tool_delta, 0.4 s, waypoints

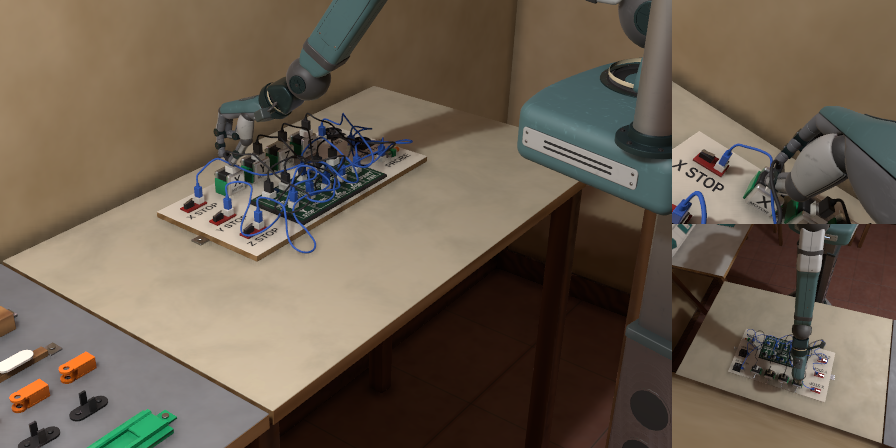R -203 772 1645, -29 96 0, -73 -22 65, 5, tips 15 33 124, 15 61 125, 6 45 64. Base. Camera 867, 0 49 87, 100 1 0

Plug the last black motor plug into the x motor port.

R499500505500500500495t501506499i501493498m500500501 B500500500
